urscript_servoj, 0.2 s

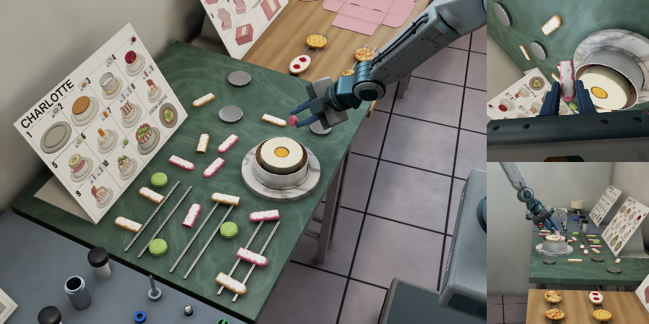R joints 13 21 4 128 -25 -12 -44, 591 -68 135, 68 -1 -74, -64 49 -59, 22. Torso joints 539. Base. Camera 319 898 1065, 27 -62 -74, -92 -39 -1
servoj([0.2349, 0.3704, 0.0697, 2.2280, -0.4300, -0.2113, -0.7749])
rq_move(203)
set_torso([0.539])
set_base([0.000, 0.000, 0.0000])

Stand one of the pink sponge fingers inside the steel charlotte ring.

servoj([0.1500, 0.2932, 0.0620, 2.2821, -0.1463, -0.1456, -0.5539])
rq_move(204)
